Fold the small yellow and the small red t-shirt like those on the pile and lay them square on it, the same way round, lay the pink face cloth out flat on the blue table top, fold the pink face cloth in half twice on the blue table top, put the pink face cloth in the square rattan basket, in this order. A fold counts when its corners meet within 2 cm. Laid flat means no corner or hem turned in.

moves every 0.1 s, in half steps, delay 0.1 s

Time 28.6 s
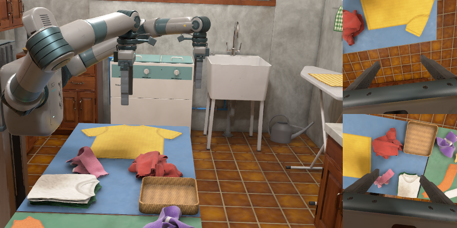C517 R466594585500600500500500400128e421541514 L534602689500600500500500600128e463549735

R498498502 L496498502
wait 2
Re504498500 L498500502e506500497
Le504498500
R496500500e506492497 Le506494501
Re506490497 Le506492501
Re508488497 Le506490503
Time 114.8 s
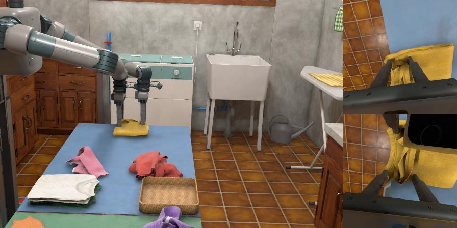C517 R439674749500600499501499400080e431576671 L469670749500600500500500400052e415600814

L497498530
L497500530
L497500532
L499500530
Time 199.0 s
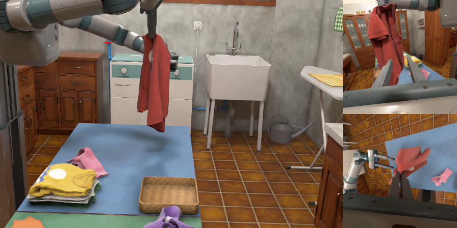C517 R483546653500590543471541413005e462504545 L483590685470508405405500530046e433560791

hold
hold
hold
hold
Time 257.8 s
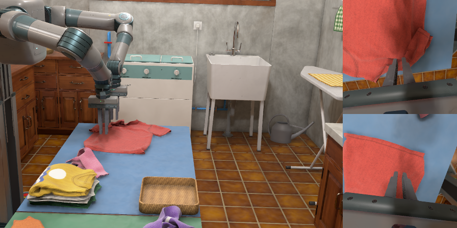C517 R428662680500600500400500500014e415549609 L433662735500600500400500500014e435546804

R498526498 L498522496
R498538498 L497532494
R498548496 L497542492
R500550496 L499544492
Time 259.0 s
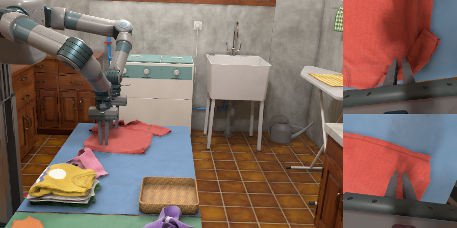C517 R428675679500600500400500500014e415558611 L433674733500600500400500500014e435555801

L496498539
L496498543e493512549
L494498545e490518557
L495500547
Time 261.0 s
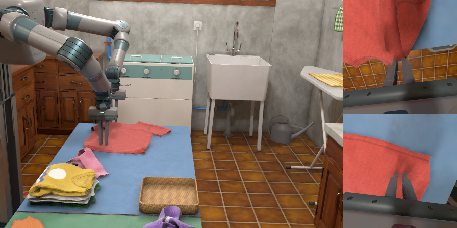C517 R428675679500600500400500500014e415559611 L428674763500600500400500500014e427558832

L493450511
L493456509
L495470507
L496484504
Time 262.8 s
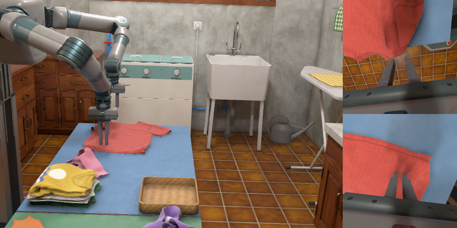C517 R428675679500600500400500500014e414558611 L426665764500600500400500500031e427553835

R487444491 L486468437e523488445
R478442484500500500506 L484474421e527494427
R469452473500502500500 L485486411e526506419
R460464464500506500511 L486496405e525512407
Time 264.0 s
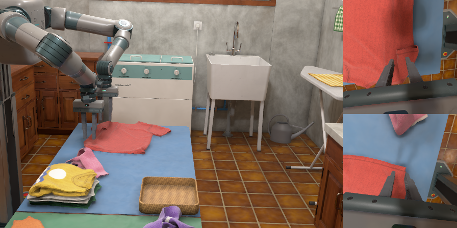C517 R414663665500600500400500506029e400553594 L422662729499600501400499500036e434555804

hold
hold
hold
hold
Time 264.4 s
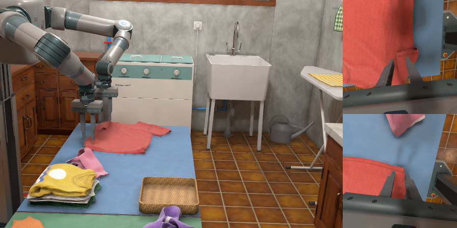C517 R414663665500600500400500507029e399554593 L422662728500600500400500500036e434556803

hold
hold
L498498504
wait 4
R498526502 L498524500
R498552502 L498550498
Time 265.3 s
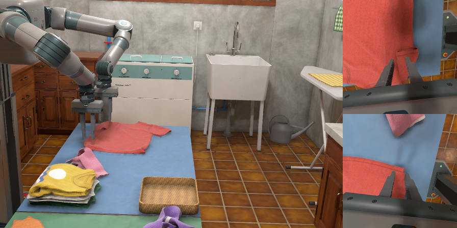C517 R414663665500600500400500507029e399553593 L422662729500600500400500500036e434555803

R498572502 L496568498
R500570502 L498566498
R498550502 L498546498
R498526502
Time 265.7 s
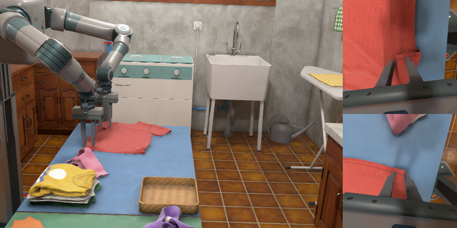C517 R414672665500600500400500507029e400559595 L422671728499600500400499500036e433562801

hold
hold
hold
L500500502
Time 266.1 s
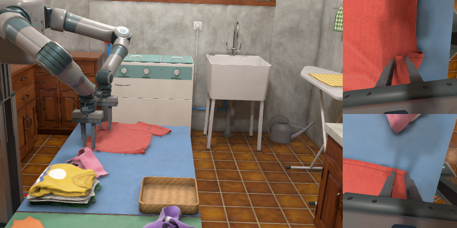C517 R414675665500600500400500507029e400561595 L421674728500600500400500500036e433564801

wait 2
R500504502
R502504502500500500496 L498498500500500498493
R506504501
R506504501500500502495 L498498500500500500493
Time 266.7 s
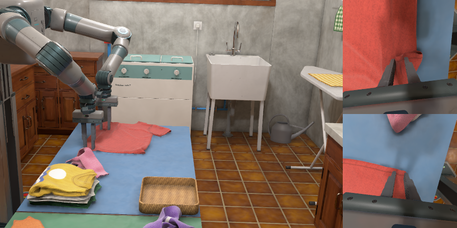C517 R414675665500600500400500507025e400561595 L422674728500600500400500500029e433565801

R508504501
R508504501498500500494e513496509 L500498502500500500493
R510504499
R510504499 L500498502500500500497
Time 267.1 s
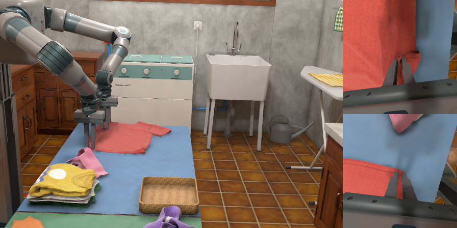C517 R415675665500600500400500507014e400561596 L422674728500600500400500500015e433565801

hold
R504504500500500500500
hold
R500504500500500500493 L498498502500500500494
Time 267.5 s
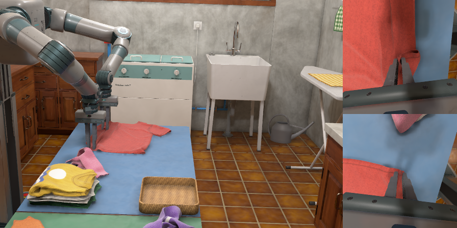C517 R417675665500600500400500507014e401560596 L422674728500600500400500500012e433565801

R500504500500500500493 L498500502500500500494
R500504500498500500494 L498500502
hold
hold
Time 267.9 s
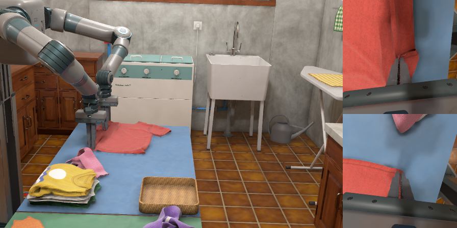C517 R417675665500600500400500507005e401560596 L422674728500600500400500500004e433565801

hold
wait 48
R498500500500500502500 L500494502498498500500
R498496500500500504500 L504484502498494502500
R498488500499500508500 L508468503499488506500
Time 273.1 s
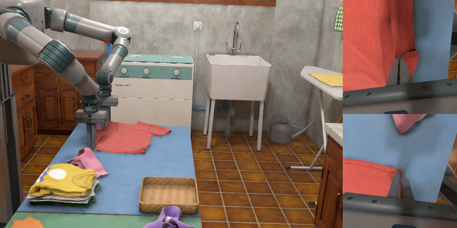C517 R417675665499600500400499507005e402560597 L422673728499600500400499499004e433565801

R498480500499500514500 L515454505499482510500
R500470502500500520500 L521442506499474512500
R504466502500500522500 L527440507498470516500
R506468503500500524500 L533446507496468519500
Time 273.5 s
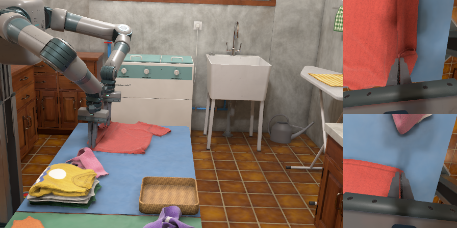C517 R417672665492600500401492507005e403558597 L424667728494600499401494489004e433561804

R510472503499500526500 L539458508494468521500
R512476503499500526500 L541468508492468521500e495494535
R516478500499500526500 L545474510492468521500
R516482500501500526500 L545478510492468521500
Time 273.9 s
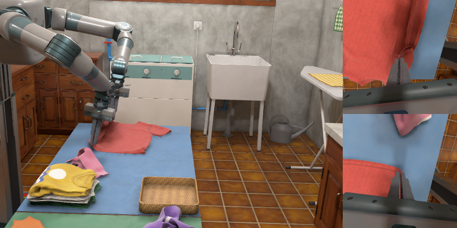C517 R419668665478598500403478507005e406555600 L431660729484599495405483472004e433558810

R516484500501500526500 L547480507492468521500
R516490502501500526500 L547490507490468521500
R518496502499500526500 L549502507490468519500
R520504502499500526500 L551518509488468519500
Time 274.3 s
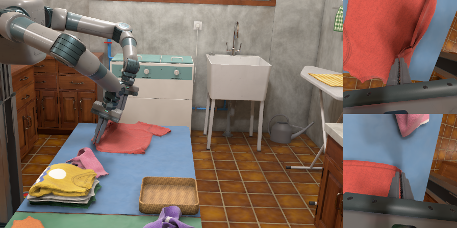C517 R422666665464593500407464507005e410554604 L438658730474596487414471457004e432560814

R522508502499500526500 L553528509488468517500
R522512500501500526500 L553536509486468518500
R520514500500500524500 L553538507486468518500
R518514500500500522500 L547536507487472515500
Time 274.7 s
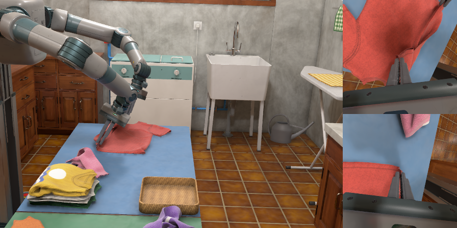C517 R426668664451587500413451507005e414558611 L447662731468591475426459446004e430566817

R514512501500500518500e525526548 L541530506489476513500
R510508501499500514500 L529522505493482509500
R508504501 L519514504494488505500
L508508501
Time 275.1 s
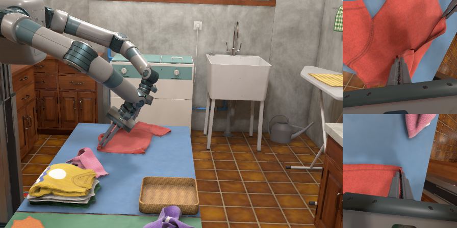C517 R428670664442582500419442507005e418562617 L453667732464587466437451440004e428574816

hold
R498498500 L500500500500498500500
hold
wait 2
L498498502
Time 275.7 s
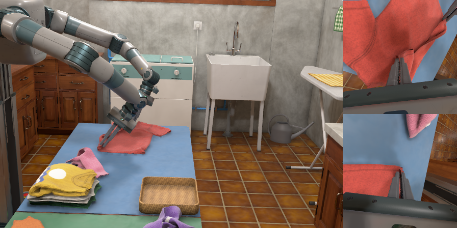C517 R429670664442581500419442507005e419563619 L454668732465587465439450439004e427575816

R498498500500500502500
L500500500
R500500500500500504500 L502502498498500502500
R504502500501500506500 L505506493494500505500
R506506501501500508500 L509510491493500507500
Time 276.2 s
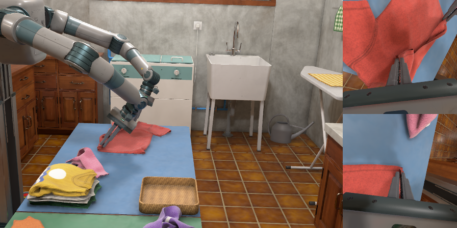C517 R429670664440580500420441507005e419563619 L455668732464586464439449439004e427575815

R508506501499500508500 L511512489493500507500
R508506501499500508500 L511512491493500507500
R506504499 L509510491492500505500
R504502500500500504500 L503506494494500505500
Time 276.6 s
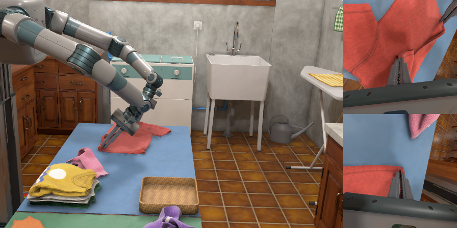C517 R431672664437577500423437507005e420566622 L457670730461583461441445441004e427579811

hold
hold
R498498500
hold
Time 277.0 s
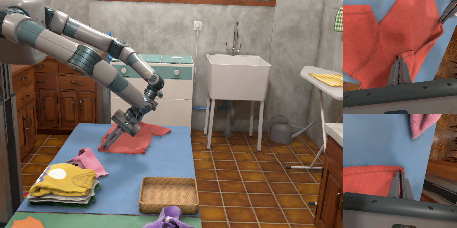C517 R431672664436577500424436507005e420567624 L457671729459582459442443442004e426581809

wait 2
R494496501 L496496498
R492492503498500500508 L494494497500500500510
R490490503 L491492495
R488490503500500500512 L489490493500500500508
R488490501 L489490493
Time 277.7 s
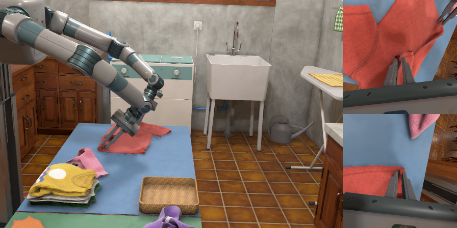C517 R430671664436577500424436507013e420567623 L457671729459582460442443442014e427580809

R488490501500500500508 L491488495500500500508
R496490502 L496490500
R508490501 L503490508
R526488499 L514488519
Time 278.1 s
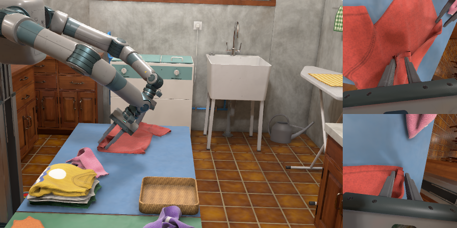C517 R429670664436577500424436507030e420566622 L456669728459582460442443442030e427580810

R540484500 L525486528
R550482499 L532484535
R552482499 L532482537
R544484498 L527484531
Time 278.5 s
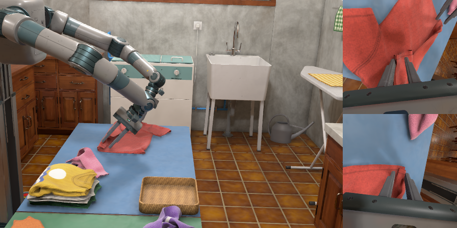C517 R434668664435576500424436507030e421566625 L459668731459582460442443442030e427579810

R532488499 L521488524
R522490500500500496500 L514490515502502498500
R516492500499500494500 L511490507503506494503
R520490502499500488500 L515488505505514489500
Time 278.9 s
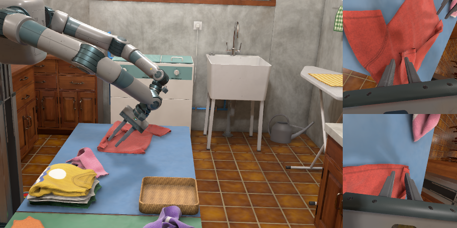C517 R441667663436576500424436507030e423566628 L463666735459582460442443442030e428578810

R526488501500500482503 L522486502508520483500
R534482503500500476500 L530482501510528479500
R540480502501500470500 L536478500512532475500
R546478501501500468500 L540476502513536473500
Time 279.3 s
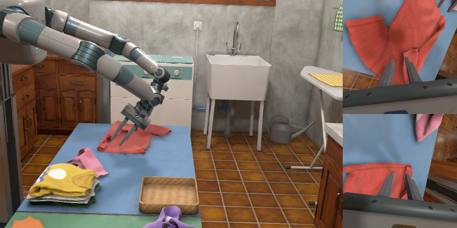C517 R445665664442581500419442507033e423563626 L467664735462586466433449446033e429574807

R549476503501500468503 L542474502513536471503
R549478503501500468500e498462482 L544476500513538471500
R551480505501500466500 L546480499513538471500
R551484503501500466500 L552486497513538471500
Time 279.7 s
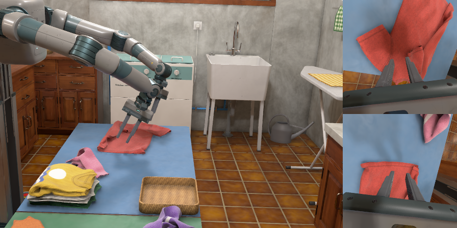C517 R453662664457590500410457507036e422556622 L474661735470593479417464458036e432568801

R551490503501500466500 L556494494511538473500
R551494503501500468500 L559502490509540473500
R551500503501500468500 L563508488510540475500
R551502503499500468500 L565512487510542475500
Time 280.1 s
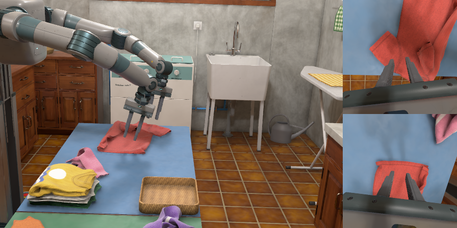C517 R461661664474597500404474507036e421551618 L483660734481598490405479475036e433565793

R550504501499500468500 L563514486510540475500
R547504503499500470500 L557512488508536477500
R538502502499500474500 L547510489506530479500
R528502503500500482500 L536506494504522483500
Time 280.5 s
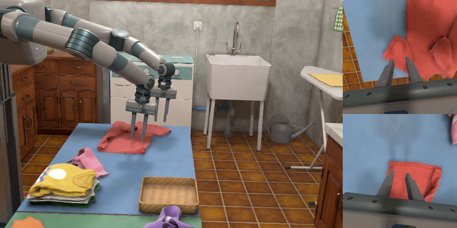C517 R469662664491600500401491507036e420550616 L493662732492600498400492496036e432566781

R518500502501500488500 L522504498503516488500
R508500501501500492500 L512500501
R502498502
hold
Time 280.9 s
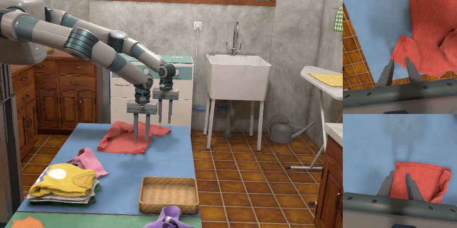C517 R473662664499600500400499507036e419550615 L498663731499600500400499506036e431567776

hold
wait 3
L494496503
hold
hold
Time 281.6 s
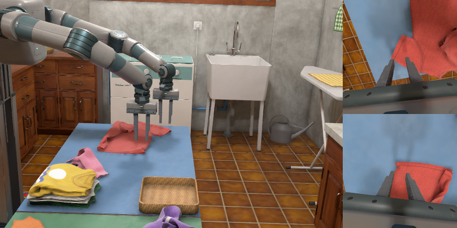C517 R473662664500600500400500507036e419550615 L498663731500600500400500507036e431567776

L494496503
hold
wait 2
R498504498 L496504502
R497514494500500500497 L496512502
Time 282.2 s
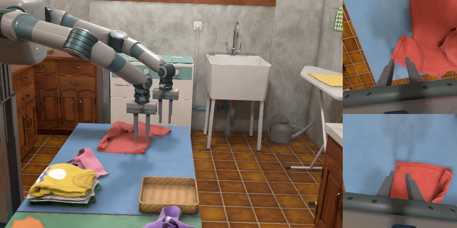C517 R473662664500600500400500507036e419550615 L498663731500600500400500507036e431567777

R497534488 L498530500
R496548482 L500544498
R496554484 L498550498e452558382
R497550486 L496540500e453546390
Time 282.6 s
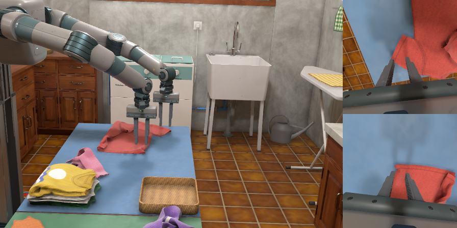C517 R473668662500600500400500507033e419553615 L499668730500600500400500507036e430570772

R497540492 L488526503e467530427
R496526498 L487514507
R498512502
hold
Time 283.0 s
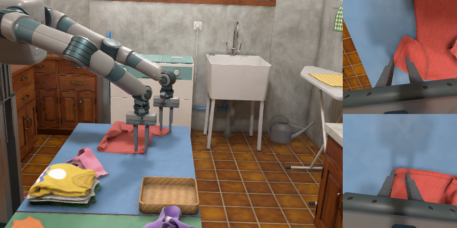C517 R473674660500600500400500507033e418557616 L499673730500600500400500507036e424576759

hold
hold
hold
hold
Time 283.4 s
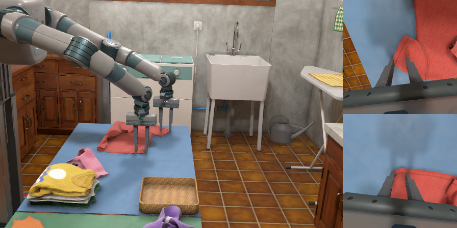C517 R473675660500600500400500507033e419558616 L499674730500600500400500507036e424576758

R494496503 L488494505e513494533
R492496503498500500493 L484492506500500500493e522488558
R490496501 L481494508e523486564
R488496503500500500494 L477496508500500500486e518490555
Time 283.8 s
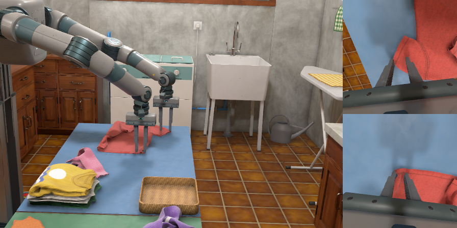C517 R473674660500600500400500507026e418557616 L499673730500600500400500507036e425575762

R488496501 L479494506
R488496501500500500494 L478494504498500500478
R486498501 L478496502
R486498501 L480496504
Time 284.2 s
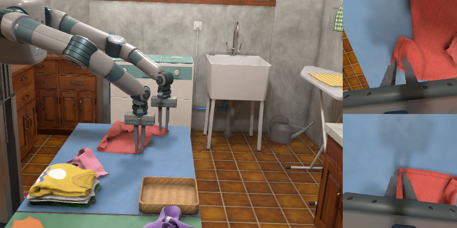C517 R471674661500600500400500507014e418557615 L496673730501600500400500507014e429573772

hold
hold
hold
R496498502500500500493 L494496501500500500493
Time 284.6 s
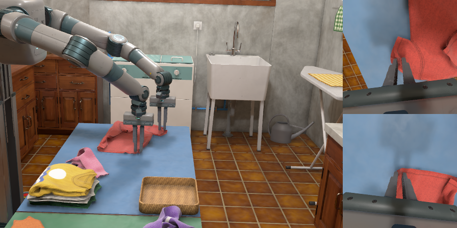C517 R470674661500600500400500507014e418557615 L495673730500600500400500507014e430572776

R496498502500500500493 L494496503500500500493
R496498502500500500494
L496498502500500500495
L496498502
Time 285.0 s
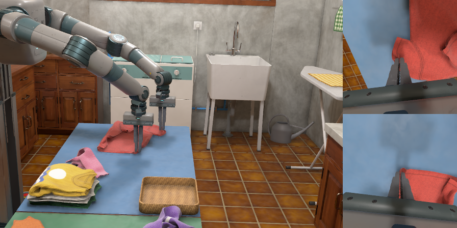C517 R470674661500600500400500507005e418557615 L495673730500600500400500507003e430572776

hold
hold
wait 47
R498494502500500498500 L494492503500500498500
R498492502499500494500 L492484503499500494500
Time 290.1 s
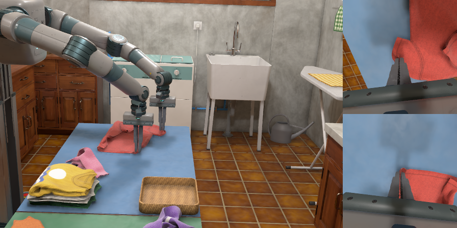C517 R470674661500600500400500507005e418557615 L495673730500600500400500507003e430572776

R496486500499500490500 L486470503501500488500
R496480500499500486500 L478456502500500484500
R494476501500500482500e492478483 L466446503500500478500
R494472503500500478500e488476477 L454442503498500476500
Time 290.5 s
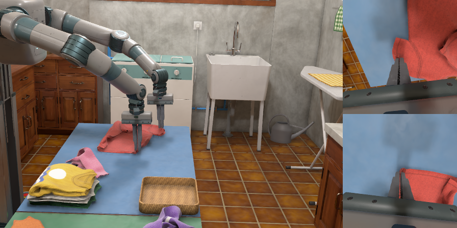C517 R470673661505600500400505507005e417555613 L493669730507600501400507507002e432567783

R490476501502500478500 L442446506498498476500
R488476503506500475500 L434452505498496480500
R486482503508502477500 L428456505498494480500
R484484504508502477500 L426460505498494480500
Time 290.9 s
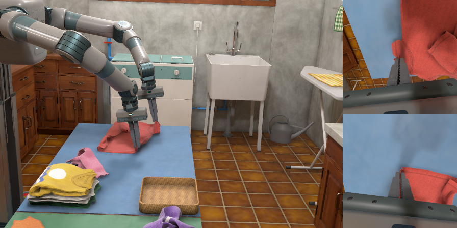C517 R468669661517598501402517507004e414552608 L485661731520598500402520505002e435556796

R482486504508502477500 L424464506498492480500
R482486504510500477500 L424468506498492480500
R482488504510500477500 L426478507498494480500
R482490504510500477500 L426492505498496480500
